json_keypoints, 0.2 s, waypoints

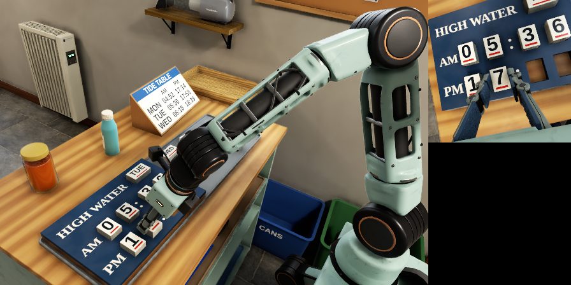R 461 249 67, 42 6 -90, 12 -99 -1, 34. Base. Camera 104 566 638, 45 -68 -58, -79 -60 9
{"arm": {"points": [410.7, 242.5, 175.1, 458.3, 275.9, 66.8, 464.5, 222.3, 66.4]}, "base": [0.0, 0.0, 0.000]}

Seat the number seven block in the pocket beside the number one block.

{"arm": {"points": [409.6, 242.6, 170.5, 457.5, 273.9, 62.2, 463.2, 225.0, 61.7]}, "base": [0.0, -0.2, 0.000]}
